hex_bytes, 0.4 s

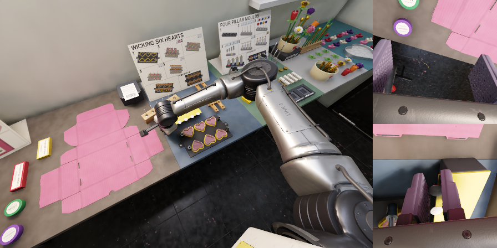R -102 569 324, -16 97 16, -68 -22 69, 17. L -603 355 49, 0 100 0, 79 0 61, 94. Camera 1398, 0 85 53, 100 0 0

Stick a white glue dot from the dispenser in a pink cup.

8057EF7ED76E800802D37800800800800800800000
